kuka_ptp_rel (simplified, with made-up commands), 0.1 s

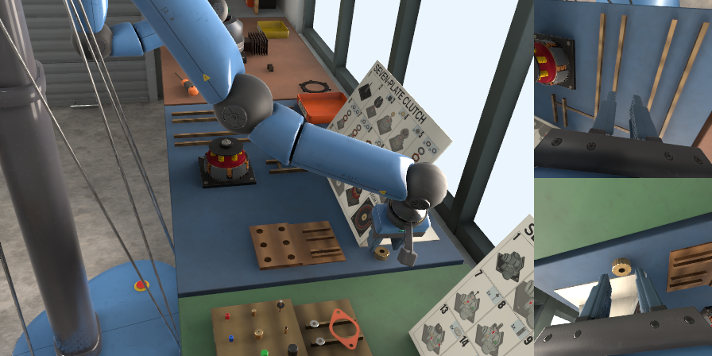R joints 36 29 51 22 -89 -114, 519 -435 36, 10 39 -91, -97 25 0, 38. L joints 7 -10 114 20 -110 -13, 354 176 97, -7 -34 -94, 19 92 -34, 24. Torso joints 765. Base. Camera 5 -1035 697, 32 76 -57, 93 -36 4

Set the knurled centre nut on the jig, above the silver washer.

R: PTP_REL {A1 -0.10, A2 0.84, A3 -2.51, A4 -0.10, A5 1.35, A6 -0.44}
L: PTP_REL {A1 -0.01, A2 0.03, A3 -0.05, A4 0.00, A5 0.01, A6 0.01}
